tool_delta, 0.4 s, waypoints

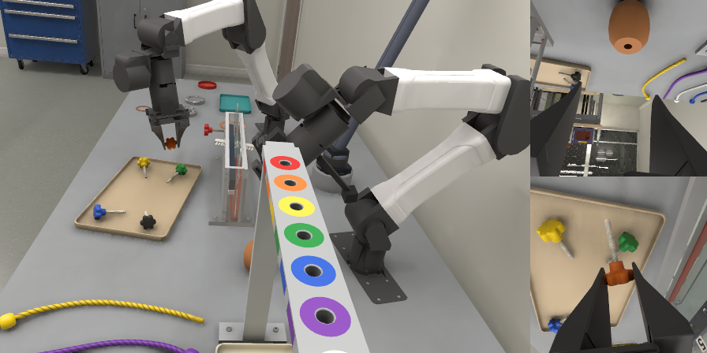R -173 427 897, 19 97 -14, 94 -14 31, 29. L 47 389 594, -63 77 -6, 3 -6 -100, 75. Camera 510, 5 48 88, 99 -11 0

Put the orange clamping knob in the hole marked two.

R507524488491485525490 L500500500
